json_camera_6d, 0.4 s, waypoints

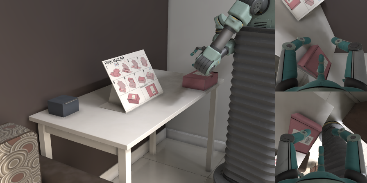R 561 -253 2219, 0 95 30, 83 17 -54, 66, tips 0 -40 147, 36 21 147, -35 21 147. L 355 -191 1965, -74 30 60, -39 -92 -2, 65, tips 0 40 147, 35 -20 147, -35 -20 147. Base. Camera 1373, 0 -95 -30
{"right": {"position": [0.561, -0.253, 2.219], "rotation": [0.565, -0.244, 0.788, 0.825, 0.169, -0.539], "gripper": 0.066, "thumb": [0.000, -0.040, 0.147], "index": [0.036, 0.021, 0.147], "middle": [-0.035, 0.021, 0.147]}, "left": {"position": [0.355, -0.191, 1.965], "rotation": [-0.549, 0.248, -0.798, -0.392, -0.920, -0.016], "gripper": 0.065, "thumb": [0.000, 0.040, 0.147], "index": [0.035, -0.020, 0.147], "middle": [-0.035, -0.020, 0.147]}, "base": [0.000, 0.000, 0.000]}

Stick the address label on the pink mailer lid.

{"right": {"position": [0.561, -0.253, 2.219], "rotation": [0.565, -0.244, 0.789, 0.825, 0.170, -0.539], "gripper": 0.065, "thumb": [0.000, -0.041, 0.147], "index": [0.036, 0.021, 0.147], "middle": [-0.036, 0.021, 0.147]}, "left": {"position": [0.357, -0.191, 1.966], "rotation": [-0.549, 0.247, -0.798, -0.392, -0.920, -0.015], "gripper": 0.065, "thumb": [0.000, 0.041, 0.147], "index": [0.035, -0.020, 0.147], "middle": [-0.035, -0.020, 0.146]}, "base": [0.000, 0.000, 0.000]}
